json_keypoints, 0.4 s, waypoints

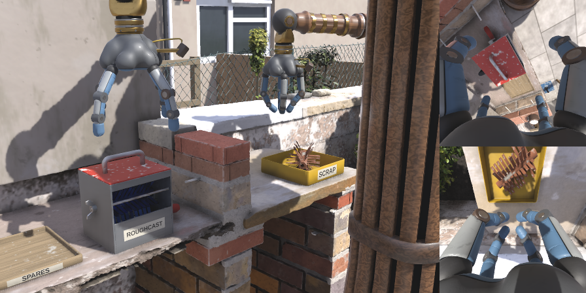R 562 -103 209, 0 1 -100, 55 84 1, 28, tips 0 -24 179, 24 0 179, 0 24 179, -24 0 179. L 264 521 289, 0 -1 -100, -89 -46 0, 190, tips 0 105 178, 105 0 179, 0 -105 179, -105 0 179. Base. Camera -693 857 488, 84 -48 -25, -50 -87 -1
{"right": {"points": [561.6, -103.6, 329.4, 548.8, -123.2, 209.3, 575.3, -82.8, 209.6], "thumb": [0.0, -24.1, 179.1], "index": [24.1, -0.2, 178.7], "middle": [-0.2, 23.8, 178.6], "ring": [-24.1, 0.3, 178.7]}, "left": {"points": [264.2, 522.1, 408.8, 170.7, 473.1, 289.3, 357.1, 569.7, 288.3], "thumb": [0.0, 104.6, 178.4], "index": [105.2, -0.1, 178.5], "middle": [-0.4, -104.9, 178.9], "ring": [-104.6, 0.2, 179.0]}, "base": [0.0, 0.0, 0.000]}

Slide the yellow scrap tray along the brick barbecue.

{"right": {"points": [562.5, -102.7, 388.0, 549.3, -122.6, 267.9, 575.9, -82.0, 268.1], "thumb": [0.0, -24.8, 178.3], "index": [24.2, -0.3, 178.7], "middle": [0.1, 24.4, 178.7], "ring": [-24.2, 0.1, 178.8]}, "left": {"points": [264.1, 522.2, 408.8, 170.7, 473.3, 289.3, 356.9, 569.8, 288.3], "thumb": [0.0, 104.5, 178.4], "index": [106.0, -0.1, 178.6], "middle": [-0.2, -104.2, 178.6], "ring": [-105.2, 0.2, 178.9]}, "base": [0.1, 0.0, 0.000]}
